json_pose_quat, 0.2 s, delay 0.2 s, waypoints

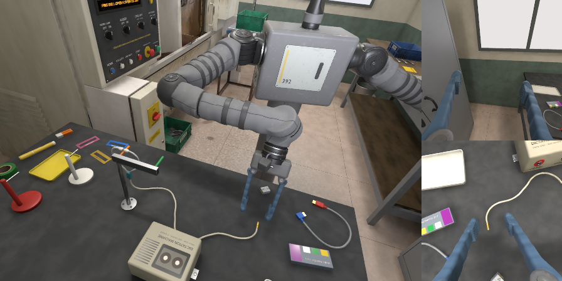R 567 -169 78, 43 -14 -89, -30 -95 0, 55. L 394 526 502, 98 -11 -19, -15 -97 -18, 124. Camera 954 -309 612, -79 -1 -62, -8 99 7
{"right": {"position": [0.567, -0.169, 0.078], "rotation": [0.035, 0.962, -0.149, 0.228], "gripper": 0.055}, "left": {"position": [0.394, 0.526, 0.502], "rotation": [0.023, -0.762, 0.116, -0.637], "gripper": 0.124}}

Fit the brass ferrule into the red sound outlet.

{"right": {"position": [0.588, -0.160, 0.044], "rotation": [0.008, 0.989, -0.135, 0.055], "gripper": 0.020}}
